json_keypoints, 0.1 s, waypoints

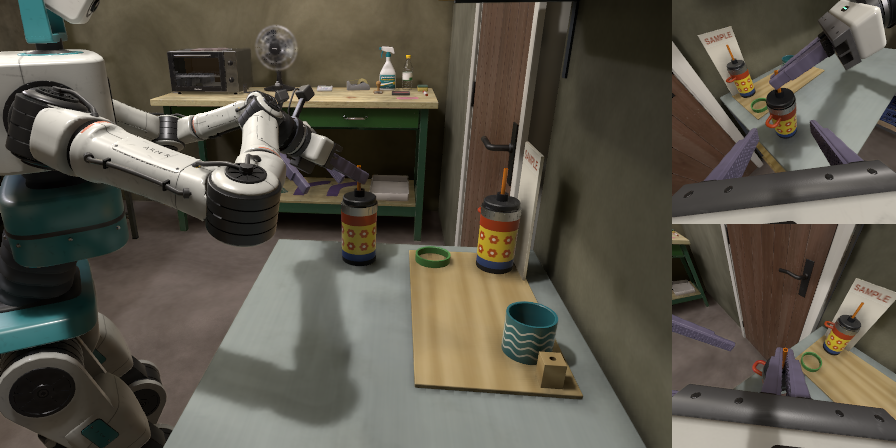R 581 -180 191, 83 10 -55, 12 -99 0, 7. L 549 -71 154, 23 -80 -56, -96 -27 0, 95. Camera 75 -1028 489, 43 82 -38, 88 -47 -1
{"right": {"points": [481.3, -191.3, 256.3, 579.3, -166.2, 190.5, 582.5, -192.9, 190.6]}, "left": {"points": [521.8, 24.3, 221.7, 493.7, -86.9, 154.2, 604.3, -55.5, 154.6]}}

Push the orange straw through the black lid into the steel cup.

{"right": {"points": [482.5, -191.1, 253.7, 579.7, -165.7, 186.7, 582.9, -192.7, 186.7]}, "left": {"points": [523.2, 24.3, 220.3, 495.1, -86.9, 152.9, 605.7, -55.5, 153.0]}}
